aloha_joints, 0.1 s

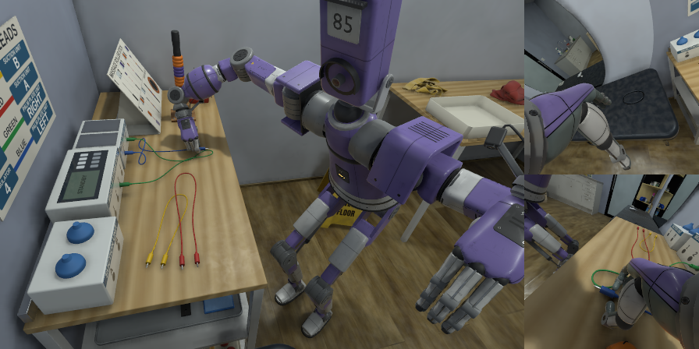R joints 106 100 -106 75 -41 78 79, 256 -530 780, -22 11 -97, 45 89 0, 14, tips 17 27 106, 17 67 108, 6 43 74, -10 40 66. L joints 35 94 50 113 99 -103 26, 372 389 1165, 0 0 -100, -100 0 0, 96, tips 15 12 123, 21 -106 124, 4 -106 125, -13 -107 122. Torso joints 340. Base. Camera 728 386 1517, -52 -57 -64, -78 62 8
[0.612, 1.634, 0.866, 1.970, 1.725, -1.794, 0.458, 1.00, 0.015, 0.012, 0.123, 0.021, -0.106, 0.124, 0.004, -0.106, 0.125, -0.013, -0.107, 0.122, 1.856, 1.737, -1.849, 1.305, -0.708, 1.368, 1.387, 0.14, 0.017, 0.027, 0.106, 0.017, 0.067, 0.108, 0.006, 0.043, 0.074, -0.010, 0.040, 0.066, 0.340, 0.000, 0.000, 0.000]

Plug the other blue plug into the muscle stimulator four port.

[0.611, 1.636, 0.866, 1.970, 1.725, -1.792, 0.460, 1.00, 0.015, 0.012, 0.123, 0.021, -0.106, 0.124, 0.004, -0.106, 0.125, -0.013, -0.107, 0.122, 1.847, 1.730, -1.862, 1.298, -0.697, 1.353, 1.371, 0.14, 0.017, 0.026, 0.106, 0.017, 0.067, 0.108, 0.006, 0.044, 0.073, -0.010, 0.040, 0.066, 0.340, 0.000, 0.000, 0.000]
